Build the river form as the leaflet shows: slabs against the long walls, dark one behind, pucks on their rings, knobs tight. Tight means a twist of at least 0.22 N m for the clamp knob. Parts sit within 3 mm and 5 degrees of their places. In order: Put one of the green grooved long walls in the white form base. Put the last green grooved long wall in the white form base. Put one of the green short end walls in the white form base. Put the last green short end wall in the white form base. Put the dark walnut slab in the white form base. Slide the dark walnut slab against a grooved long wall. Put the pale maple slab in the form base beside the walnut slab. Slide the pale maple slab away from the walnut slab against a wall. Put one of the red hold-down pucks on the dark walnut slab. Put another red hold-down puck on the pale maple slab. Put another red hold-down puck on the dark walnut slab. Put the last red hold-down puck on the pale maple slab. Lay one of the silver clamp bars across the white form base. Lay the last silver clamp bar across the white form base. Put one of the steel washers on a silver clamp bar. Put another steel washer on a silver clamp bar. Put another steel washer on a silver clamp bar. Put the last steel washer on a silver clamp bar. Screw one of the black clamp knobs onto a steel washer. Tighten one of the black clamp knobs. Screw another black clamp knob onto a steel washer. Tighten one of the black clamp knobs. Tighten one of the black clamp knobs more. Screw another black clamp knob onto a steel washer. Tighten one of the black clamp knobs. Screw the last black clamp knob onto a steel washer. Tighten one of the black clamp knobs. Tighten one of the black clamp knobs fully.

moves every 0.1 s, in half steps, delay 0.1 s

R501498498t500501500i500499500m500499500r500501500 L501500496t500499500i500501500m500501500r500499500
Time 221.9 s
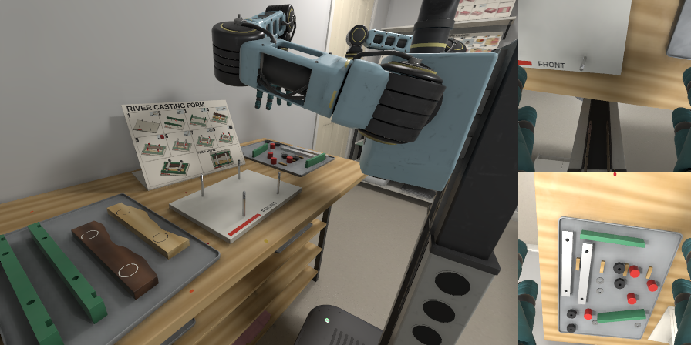C523 R587522494500600500446500416112t519434631i519566631m481566631r481434631e659482475 L511523436500600500554500584111t519566631i519434631m481434631r481566631e489494368

R504504499500508500500t500512500i500488500m500488500r500512500 L491504490t500488500i500512500m500512500r500488500
R507516502500520500500 L476512482500502500500t500488500r500488500e489492476
R510534508500542500500t500511499i500489499m500489499r500511499 L450524468t500489500i500511500m500511500r500489500e480484449
R516552514500564500500t500511499i500490499m500490499r500510499 L420536451500504500500t500489500i500511500m500511500r500489500e473476424
R522568519502584499500t500512500i500489500m500489500r500511500 L396546439500506500500t500489500i500511500m500511500r500489500e469486409
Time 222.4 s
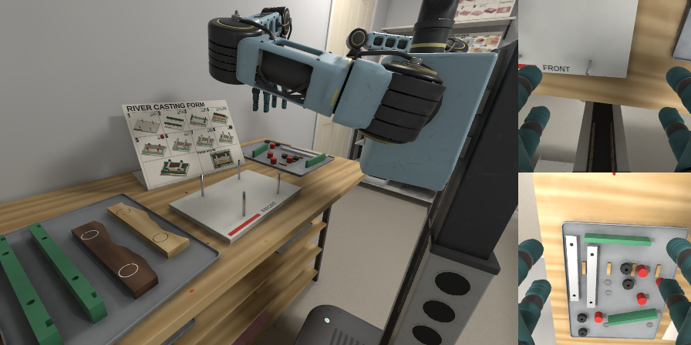C523 R588527496500600499432500427086t519450631i519552631m481552631r481449631e660481473 L505526433500600500555500583086t519551631i519448631m481448631r481552631e487493362

R525578522502594499500t500513500i500488500m500488500r500512500 L384552430500506500500t500489500i500511500m500511500r500489500e468504407
R527582524502600499500t500513500i500488500m500488500r500512500 L381556427500506500500t500489500i500511500m500511500r500489500
R527582524500600500500t500512500i500488500m500488500r500512500 L379558427500506500500t500489500i500511500m500511500r500489500
R528582526502602499500t500512500i500488500m500488500r500512500 L379558427500508500500t500489500i500511500m500511500r500489500
R528582526502600499500t500512500i500488500m500488500r500512500 L379558427t500490500i500512500m500511500r500488500
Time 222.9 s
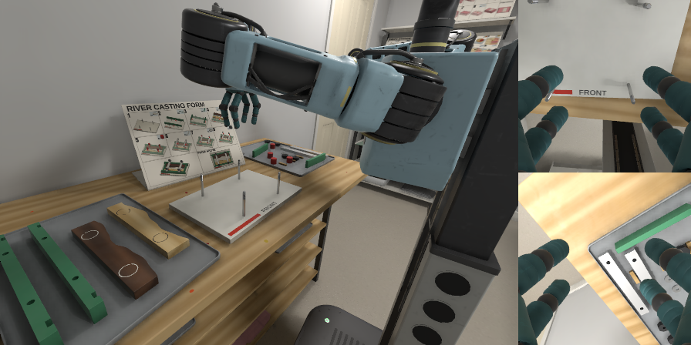C523 R592541500500600499402500478052t519468631i519536631m481536631r481464631e661477468 L484536421500600500558500581055t519535631i519463632m481463632r481537632e482494347

R528584526502602499500t500505500i500488500m500488500r500512500 L379558427501506502500t500495500i500505500m500505500r500495500
R527582524502600501500t500505500i500495500m500495500r500505500 L379558427501506502500t500496499i500506499m500506499r500494499
R527582524502600501500t500503500i500495500m500495500r500505500 L379558427501508502500t500496499i500505499m500505499r500495499
R527580524502598499500t500504499i500494498m500494498r500506498e472486520 L379558427t500491498i500513497m500513497r500487497
R525572522502588499500t500511496i500482494m500482494r500518494 L378558425499506502500t500497499i500505499m500505499r500495499
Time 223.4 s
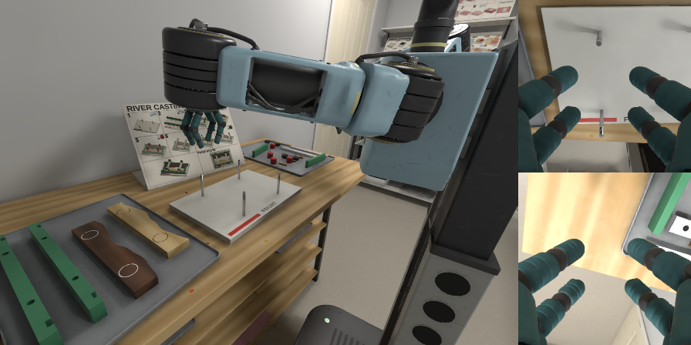C523 R598560506500600500414500551028t519479631i519523631m481523631r481477631e657473470 L457548406501600500563499578031t519523630i519475630m481475630r481525630e479503333

R519556518500570500500t500504499i500494498m500494498r500506498 L378558425499506502500t500503501i500499501m500499501r500501501
R513536511502546499500t500508498i500488497m500488497r500512497 L377558428501508502500
R507518504t500494502i500507503m500507503r500493503 L379558427501508502500i500496501r500504501
R504506499502510499500t500494502m500508503r500492503 L379556429
L381556429499506502500m500499500
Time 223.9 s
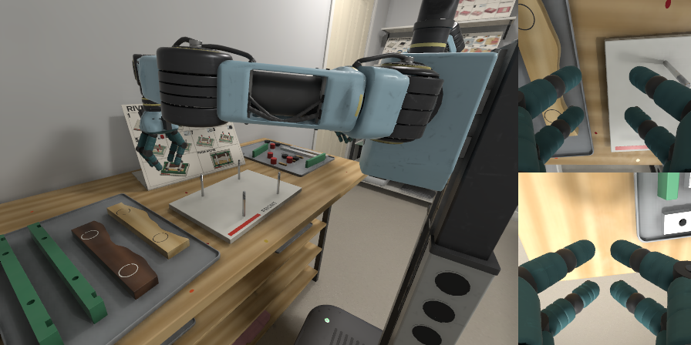C523 R600568509500600500435500576019t519481630i519517630m481517630r481483630e654472472 L433560392501600500566499575035t519526631i519474631m481475631r481526631e479508331

L396550437501506502500
L418540450
L445526467
L472514483499502504500
L490504492
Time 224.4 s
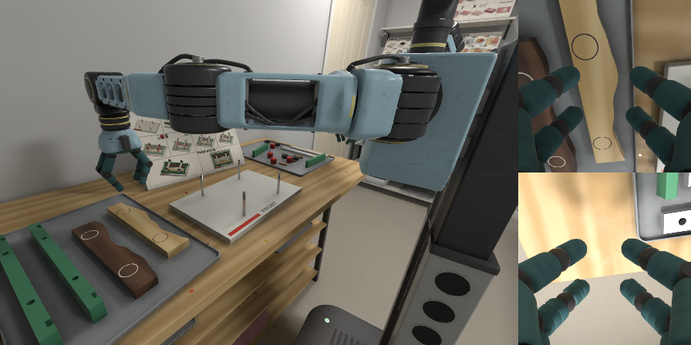C523 R600568509500600500436500577025t519479631i519520631m481521631r481479631e654472472 L417568383501600500568499573036t519526631i519474631m481474631r481526631e479511337

hold
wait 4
L502498499
hold
hold
B501501501
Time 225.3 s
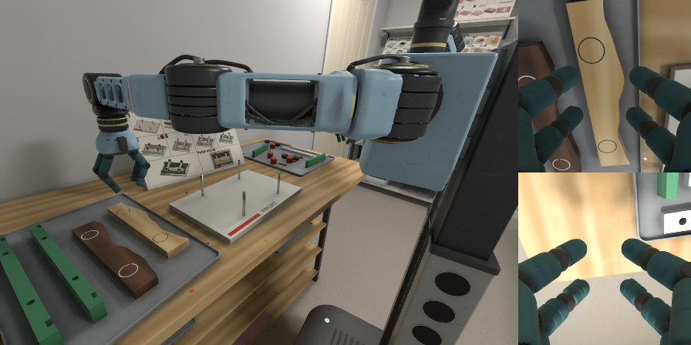C523 R600568509500600500436500577025t519479631i519520631m481521631r481479631e654472472 L417568382500600500569500573036t519526631i519474631m481474631r481526631e479511337

B505510507
R501498498 L501498498 B511524518
R496496493500500500500 B517538529
B520546535
B521547536
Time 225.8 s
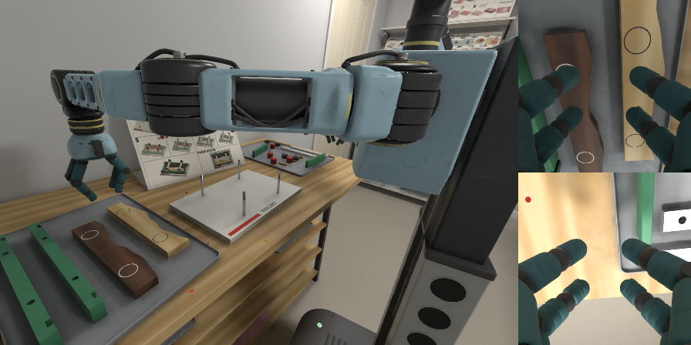C523 R579568501500600500430500572025t519479631i519520631m481521631r481479631e635472468 L404568362500600500563500577036t519526631i519474631m481474631r481526631e470511321

B518540530
B512526520
hold
hold
hold
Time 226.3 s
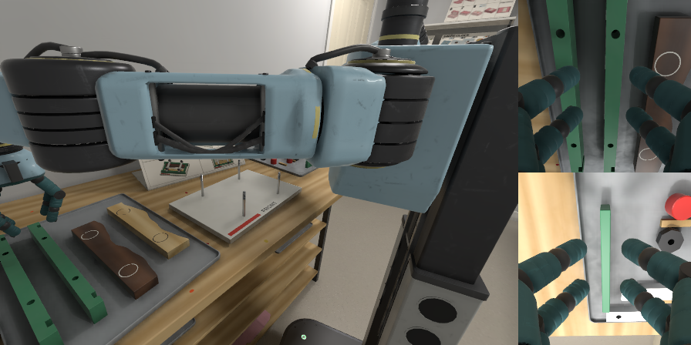C523 R560567492500600501426500567025t519479631i519520631m481521631r481479631e619472463 L394568342500600500558500581036t519526631i519474631m481474631r481526631e462511306

hold
hold
hold
hold
hold
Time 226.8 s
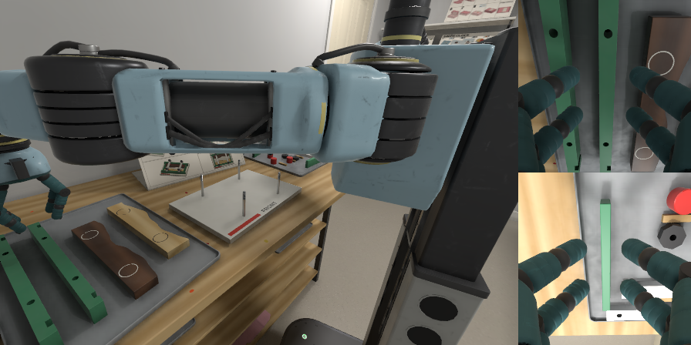C523 R560568492500600500426500567025t519479631i519520631m481521631r481479631e619472464 L395568343500600500559500581036t519526631i519474631m481474631r481526631e463511307

hold
hold
hold
L509510494
L517522487
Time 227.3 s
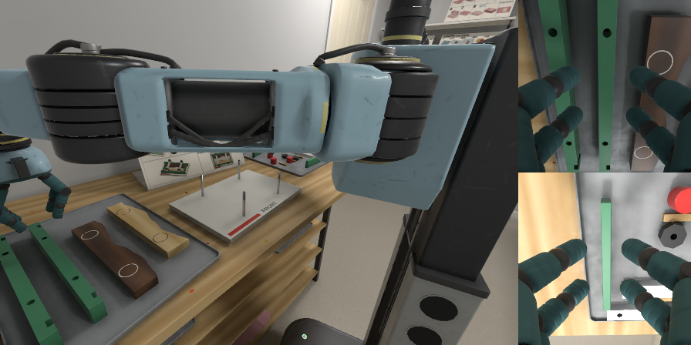C523 R561568493500600500426500567025t519479631i519520631m481521631r481479631e619472464 L395568343500600500559500581036t519526631i519474631m481474631r481526631e463511307

L530540479
L540554472
L545564469
L545566469
L536564474
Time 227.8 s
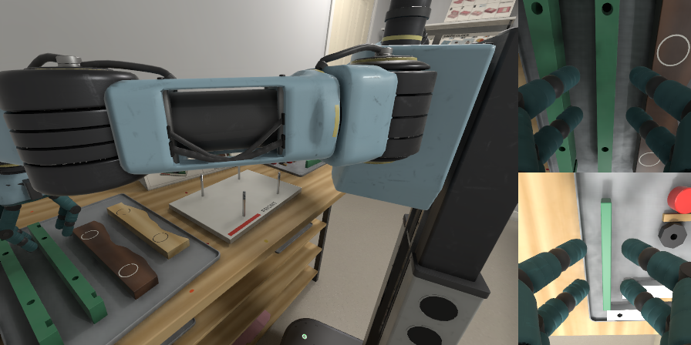C523 R561568493500600500426500567025t519479631i519520631m481521631r481479631e619472464 L402578339499600500559501581036t519526631i519474631m481474631r481526631e465515295

L526558482
L516546489
L509534495t500494500i500505500m500505500r500495500
L503520497
Lt500494500i500505500m500505500r500495500
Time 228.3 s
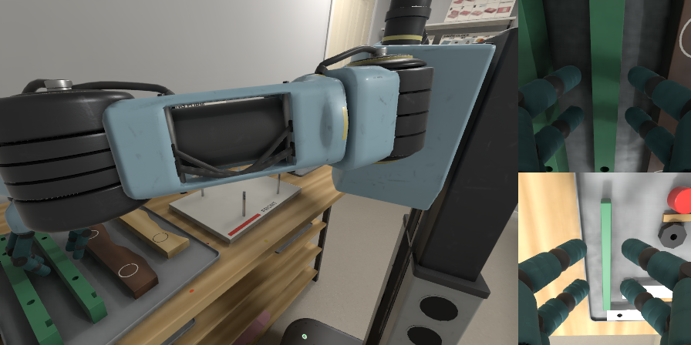C523 R561568493500600500426500567025t519479631i519520631m481521631r481479631e619472464 L405587337500600500559500581028t519522631i519477631m481477631r481523631e466518292

Lt500494500i500505500m500505500r500495500
Lt500494500i500505500m500505500r500495500
L502500499t500494500i500505500m500505500r500495500
Lt500501500i500505500m500505500r500495500
Li500501500m500501500r500495500
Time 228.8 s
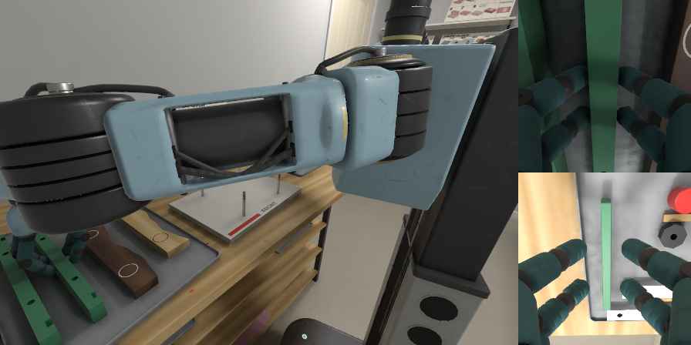C523 R561568493500600500426500567025t519479631i519520631m481521631r481479631e619472464 L405588336500600500559500581018t519517632i519483632m481483632r481517631e466519292

Lt500497499i500502499m500502499r500499499
L502492499t500483494i500521491m500521491r500480491
L502482499t500472486i500537478m500537478r500464478
L501462498t500467479i500546465m500545465r500456466
L503446497m500545465
L503438497t500469480
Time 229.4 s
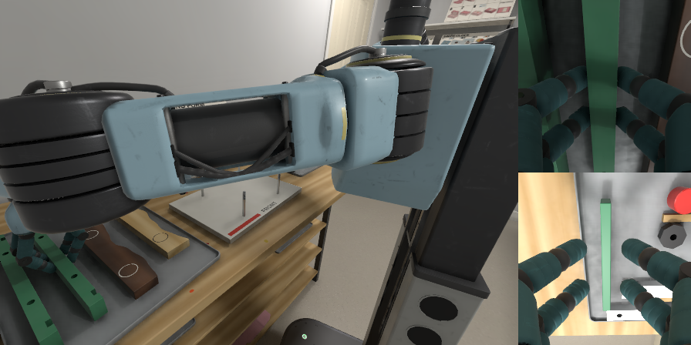C523 R560568493500600500426500567025t519479631i519520631m481521631r481479631e619472464 L405585337500600500559500581013t519513630i519484631m481485631r481514630e466517291

L502442499
L502460499t500470481
hold
L502490499
hold
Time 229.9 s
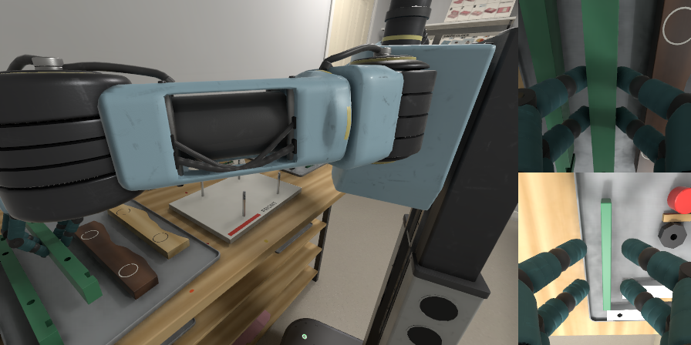C523 R561568493500600500426500567025t519479631i519520631m481521631r481479631e619472464 L405577336500600500559500581012t519513630i519484631m481485631r481514630e467515291

hold
hold
L514488506500494500500
L528474517500486500500
L553454535500472500500
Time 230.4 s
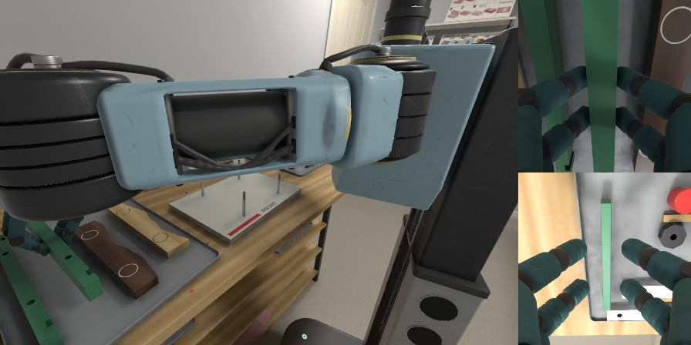C523 R560568493500600500426500567025t519479631i519520631m481521631r481479631e619472464 L406575337500600500556500583012t519513630i519484631m481485631r481514630e467514290

L574436552500460500500
L593428566500450500500
L603430573499444498500
L610446578499440498500
L618462582499438498500e495482514
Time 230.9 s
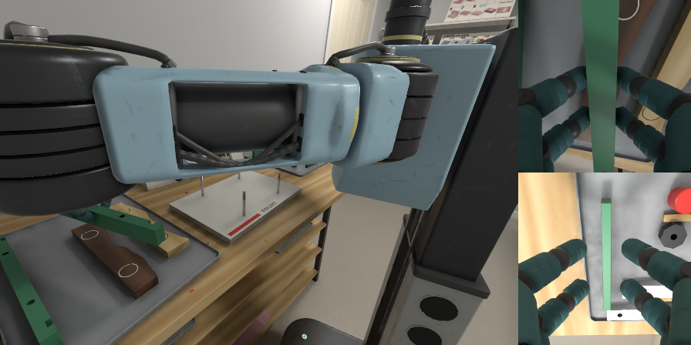C523 R561568493500600500426500567025t519479631i519520631m481521631r481479631e619472464 L421564348499600500531500595012t519513630i519484631m481485631r481514630e468511287

L620480583499436498500
L623490585501434498500
L623496585501432498500
L623498587501432498500
L625498586499432498500i500545464m500545464r500458467
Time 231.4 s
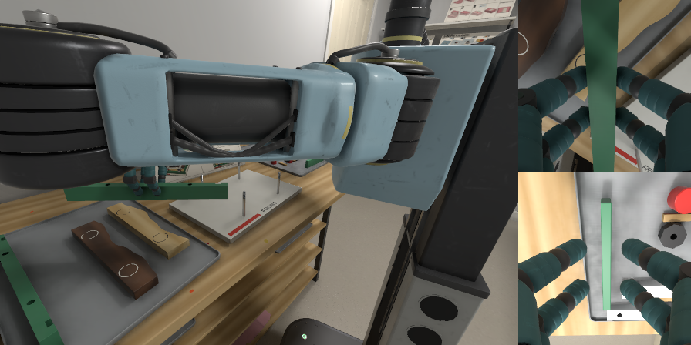C523 R561568493500600500426500567025t519479631i519520631m481521631r481479631e619472463 L446561367500600500483500598012t519513630i519484631m481485631r481513630e466509293

L625498586499434498500
L625498586499434498500
L623500587501434498500
L623500587501434498500e490490594
L618500582501436498500e495490597
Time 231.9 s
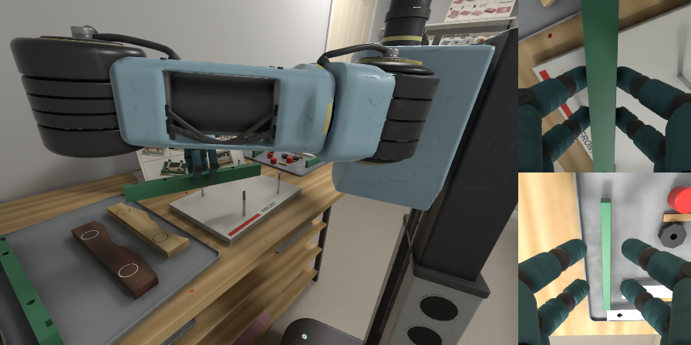C523 R561568493500600500426500567025t519479631i519520631m481521631r481479631e619472463 L470561384500600499441500581012t519513630i519484631m481485631r481514630e463508308

L599498568499446498500
L576498550499460498500
L547498529499476498500
hold
hold
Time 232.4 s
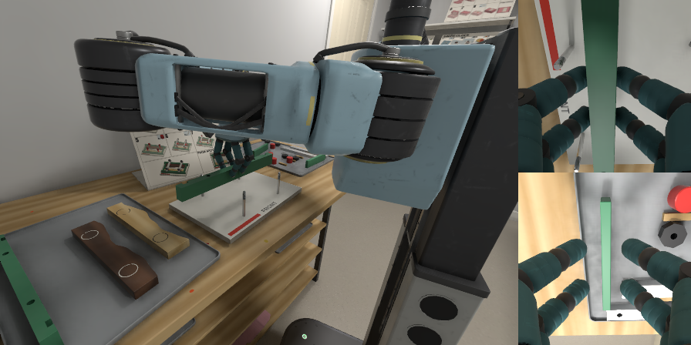C523 R561568493500600500426500567025t519479631i519520631m481521631r481479631e619472464 L484561394501600499422501563012t519513630i519484631m481485631r481514630e463507320

hold
L502498499502500499500
hold
hold
L518500504
L540502510
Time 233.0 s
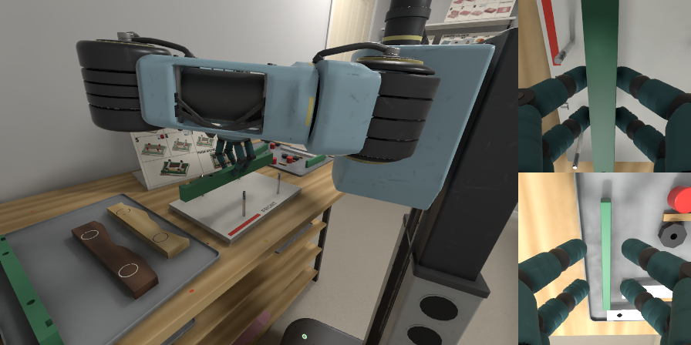C523 R561568493500600500426500567025t519479631i519520631m481521631r481479631e619472464 L485561395501600499422501562012t519513630i519484631m481485631r481514630e463507321

L575504523
L600506533
L601506535499500498500
L584506527
L552502515
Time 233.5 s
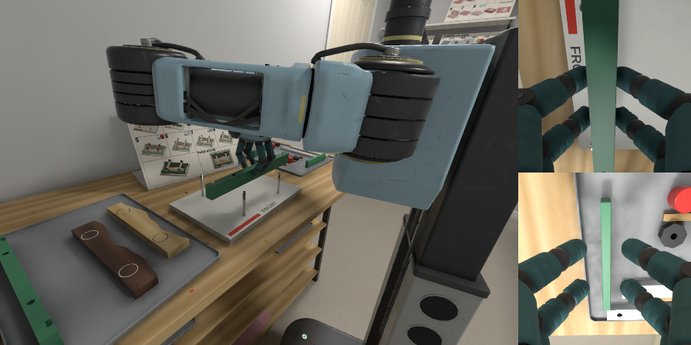C523 R561568493500600500426500567025t519479631i519520631m481521631r481479631e619472464 L501563401501600499422502562012t519513630i519484631m481485631r481514630e465507333

hold
hold
hold
hold
hold
Lt500470482i500546463m500545463r500458468
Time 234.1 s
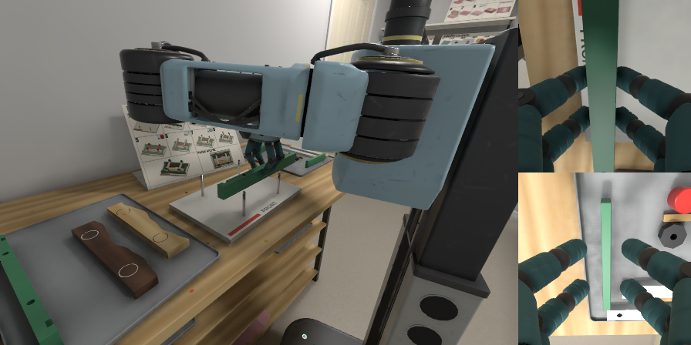C523 R561568493500600500426500567025t519479631i519520631m481521631r481479631e619472464 L504563401502600499422502562012t519513630i519484631m481485631r481514630e466508335

hold
L501500496
hold
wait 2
L501504496
L501512496
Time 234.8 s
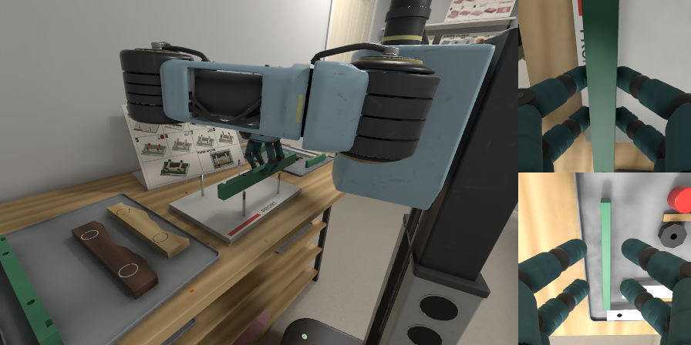C523 R561568493500600500426500567025t519479631i519520631m481521631r481479631e619472464 L504563401502600499422502562012t519513630i519484631m481485631r481514630e466508335

L501516496
L499516498
L499514498
L501512498
hold
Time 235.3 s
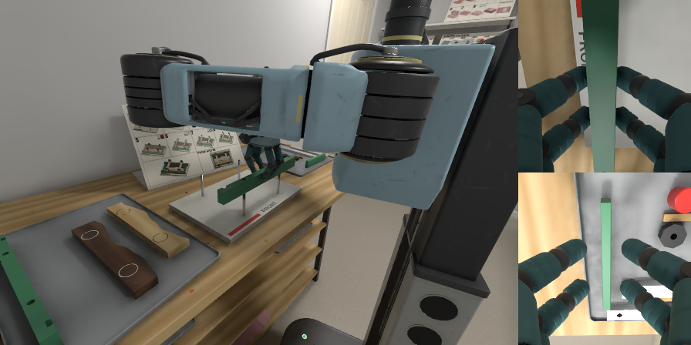C523 R561568493500600500426500567025t519479631i519520631m481521631r481479631e619472464 L504566401502600499422502562012t519513630i519484631m481485631r481514630e466509335

hold
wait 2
L503506497499500504500
L505514496500500508500
L505522496
L505524496500500506500
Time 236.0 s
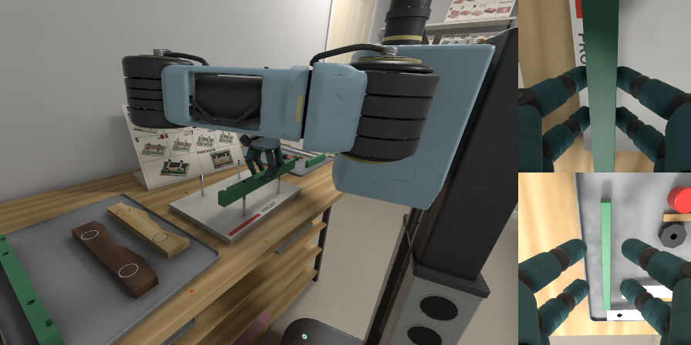C523 R561568493500600500426500567025t519479631i519520631m481521631r481479631e619472464 L504569401500600499422500562012t519513630i519484631m481485631r481514630e466510336

L503524497
L501522498500500500500
L499518498501500496500
L497512497502500491500
L497506497
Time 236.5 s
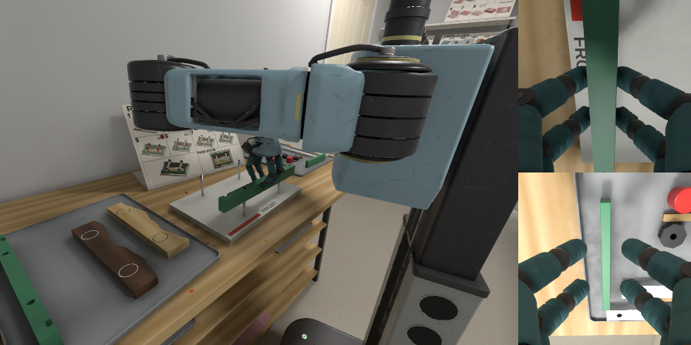C523 R561568493500600500426500567025t519479631i519520631m481521631r481479631e619472464 L504573401498600499422500562012t519513630i519484631m481485631r481514630e466511337

L497502497501500496500
hold
hold
hold
L501508496500502500500
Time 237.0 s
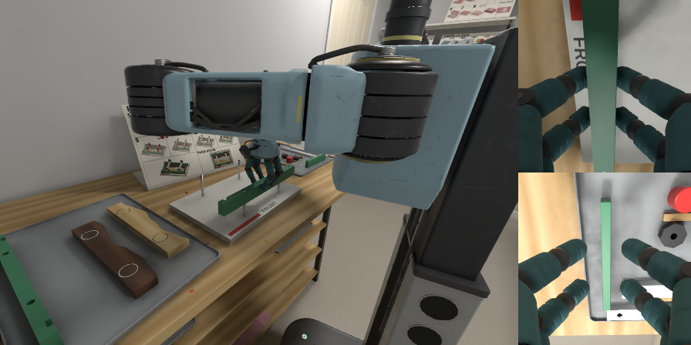C523 R561568493500600500426500567025t519479631i519520631m481521631r481479631e619472464 L504574401502600499422502562012t519513630i519484631m481485631r481514630e466513335

L501520496
L501536496
L501544498
L501544498
L501538496
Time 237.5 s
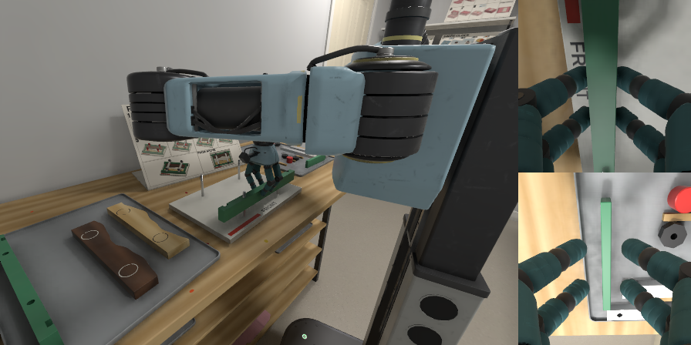C523 R561568493500600500426500567025t519479631i519520631m481521631r481479631e619472464 L504580401502600499422502563012t519513630i519484631m481485631r481514630e466516336

L501530496
L499522498
Li500546462r500459469
hold
hold
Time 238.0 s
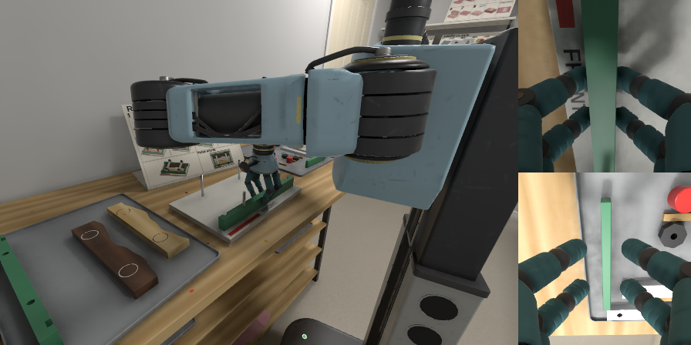C523 R561568493500600500426500567025t519479631i519520631m481521631r481479631e619472464 L504585401502600499422502563012t519513630i519484631m481485631r481514630e466518336

hold
L501500496t500477488i500538475m500537475r500466479
Lt500492497i500515494m500514494r500487495
Lt500501500i500499500m500499500r500501500
Lt500503500i500497500m500497500r500503500
Lt500504500i500495500m500495500r500504500
Lt500511500i500490500m500490500r500510500
Li500492500m500492500r500510500
Li500496500m500495500r500506500
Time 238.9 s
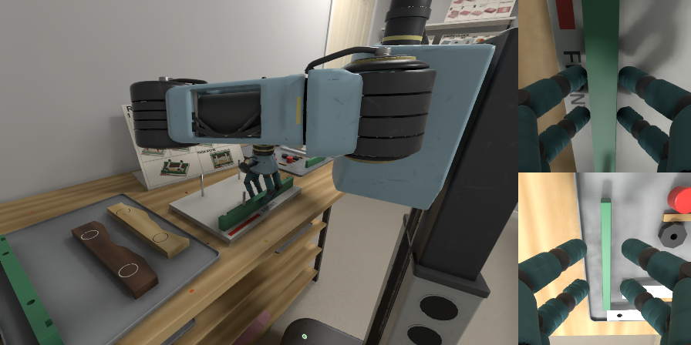C523 R561568493500600500426500567025t519479631i519520631m481521631r481479631e619472464 L504585401502600499422502563030t519522631i519476631m481477631r481522631e466518336

Lt500502500
hold
hold
L501492498
L501484498
L501476498
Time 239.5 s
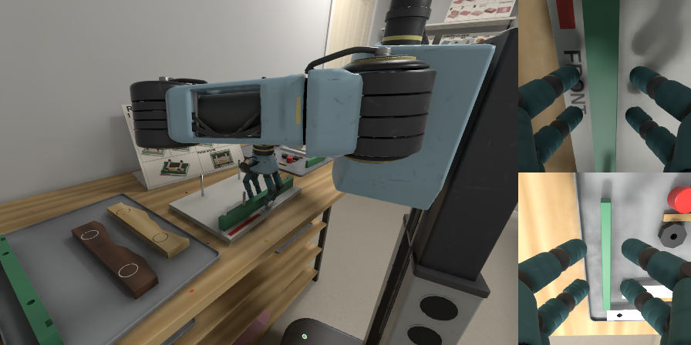C523 R561568493500600500426500567025t519479631i519520631m481521631r481479631e619472464 L504584401502600499422502563036t519526631i519474631m481474631r481526631e466518336

L501472498
L501464498
L499452498
L499430498500502500500
L496412495
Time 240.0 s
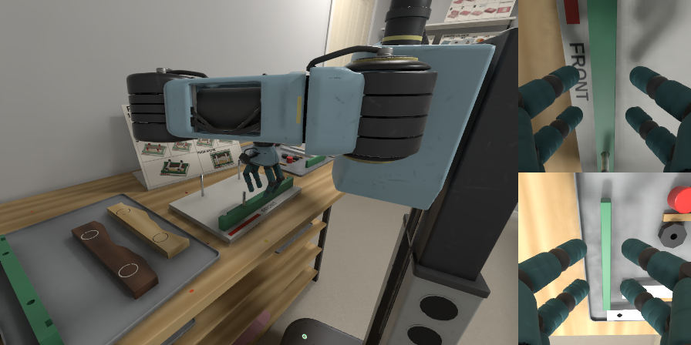C523 R561568493500600500426500567025t519479631i519520631m481521631r481479631e619472464 L504577401502600499422502563036t519526631i519474631m481474631r481526631e466514335

L481416484500508500500
L462436473500516500500
L432464454500526500500
L405484439500536500500
L387494429500542500500
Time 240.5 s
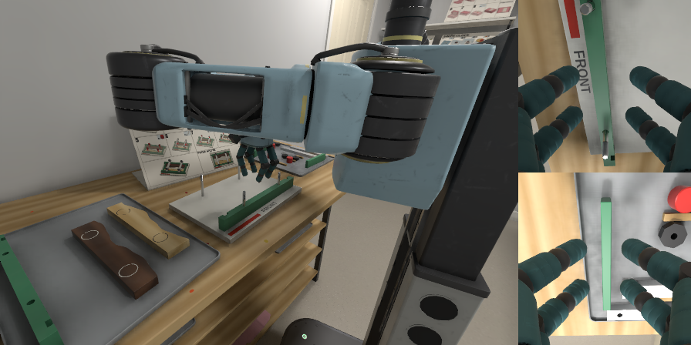C523 R561568493500600500426500567025t519479631i519520631m481521631r481479631e619472464 L495565396502600499430502572036t519526631i519474631m481474631r481526631e463509326

L379498423500546500500
L379500421501546502500
L379500421501546502500
L377500422501546502500
L377500422501546502500
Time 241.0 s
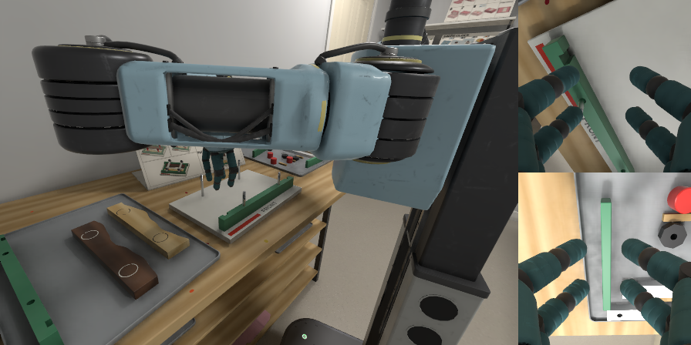C523 R561568493500600500426500567025t519479631i519520631m481521631r481479631e619472464 L471565381502600500456501590036t519526631i519474631m481474631r481526631e463510305

L377500420501546502500
L377502420501548502500e516494438
L377502420499548502500
L377506422499548502500
L377508422501546502500
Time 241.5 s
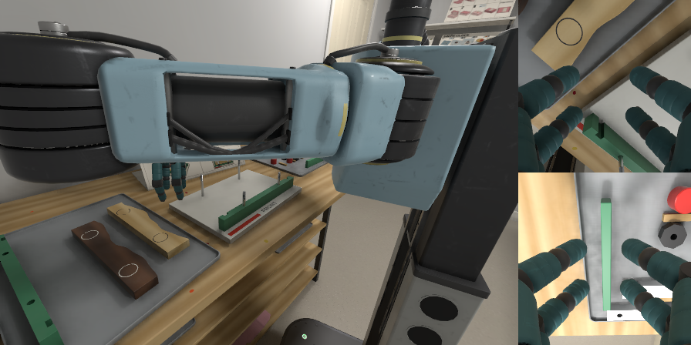C523 R561568493500600500426500567025t519479631i519520631m481521631r481479631e619472463 L446565366502600500487501599036t519526631i519474631m481474631r481526631e466509292

L378514424501546502500
L378516424501546502500
L378518424501546504500
L379520423501546504500
L379520423501546504500
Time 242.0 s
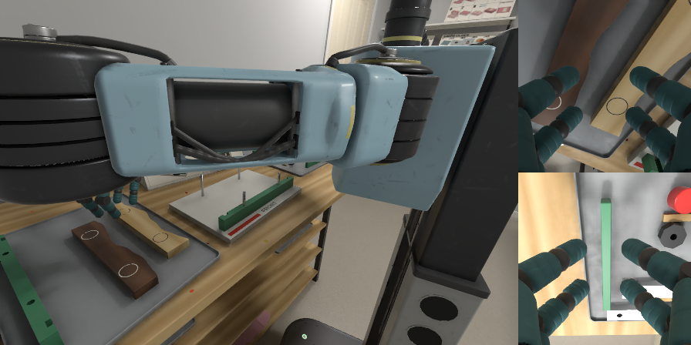C523 R561568493500600500426500567025t519479631i519520631m481521631r481479631e619472463 L422568351502600500518500598036t519526631i519474631m481474631r481526631e467511289

L379520423501546504500
L378520424499546504500
L380520425499546504500
L383520428499544504500
L405516441499538504500
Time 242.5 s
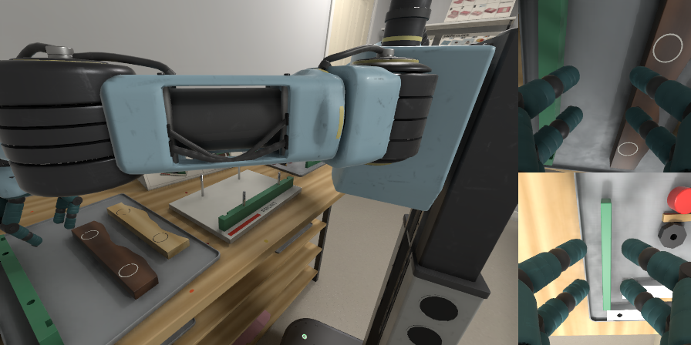C523 R561568493500600500426500567025t519479631i519520631m481521631r481479631e619472463 L398572336502600501548499588036t519526631i519474631m481474631r481526631e464513299

L430512455499528504500
L460506474
L480502487499508502500
hold
L500500500
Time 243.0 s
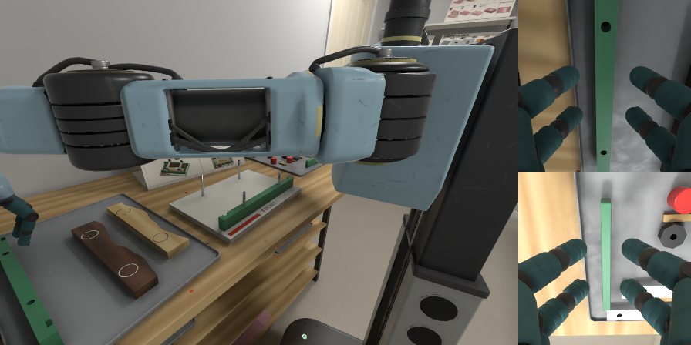C523 R561568493500600500426500567025t519479631i519520631m481521631r481479631e619472463 L388574330501600501559499581036t519526631i519474631m481474631r481526631e462514311

hold
hold
L512508492
L523520485
L538536473501500502500
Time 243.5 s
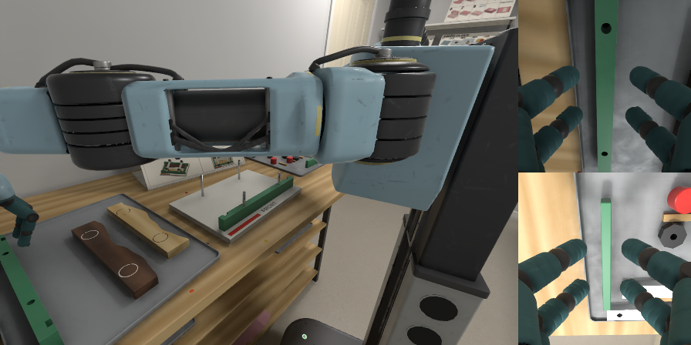C523 R561568493500600500426500567025t519479631i519520631m481521631r481479631e619472463 L389575330500600500559500581036t519526631i519474631m481474631r481526631e463515308

L549548468
L545554469
L535554478
L522544488
L511534495t500496500i500505500m500505500r500495500
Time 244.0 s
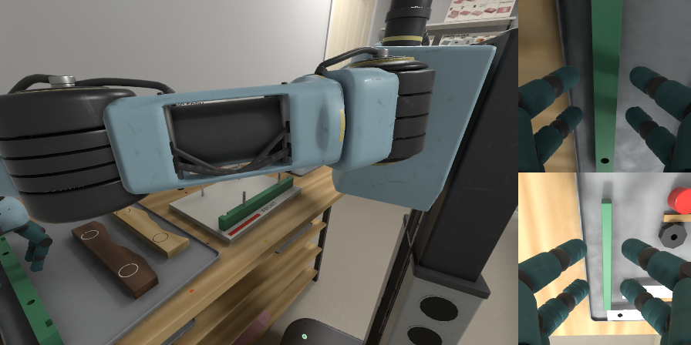C523 R561568493500600500426500567025t519479631i519520631m481521631r481479631e619472463 L396585325499600500559500581036t519526631i519474631m481474631r481526631e466518294

L506522498
Lt500496500i500505500m500505500r500495500
Lt500496500i500505500m500505500r500495500
Lt500496500i500505500m500505500r500495500
Lt500496500i500505500m500505500r500495500
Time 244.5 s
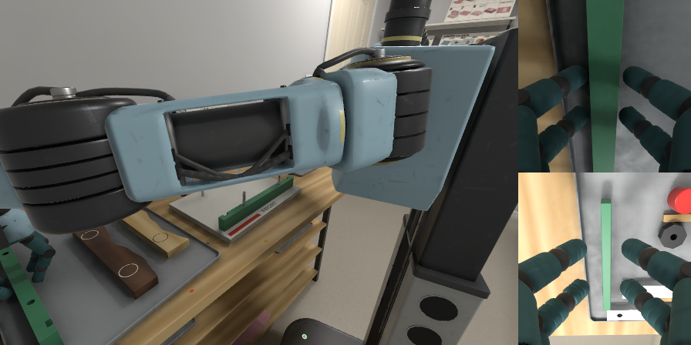C523 R561568493500600500426500567025t519479631i519520631m481521631r481479631e619472463 L397588325500600500559500581022t519520631i519481631m481481631r481519631e466519293

Lt500496500i500505500m500505500r500495500
Lt500496500i500505500m500505500r500495500
Lt500496501i500500499m500500499r500501500
L502492499t500494498i500511496m500511496r500489496
L501482498t500482491i500530484m500530484r500471484
L501462498t500472482i500543469m500543469r500458469
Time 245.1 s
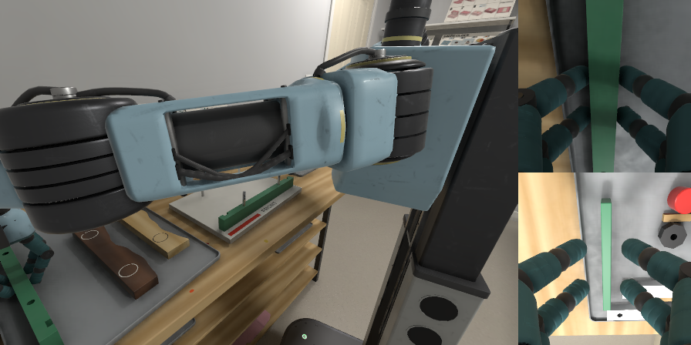C523 R561568493500600500426500567025t519479631i519520631m481521631r481479631e619472463 L397588325500600500559500581015t519515631i519484631m481484631r481515631e466519293

L501446498t500470481i500545465m500545465r500456465
L502438499t500471482r500457466
L502442499t500472483
L502460499
hold
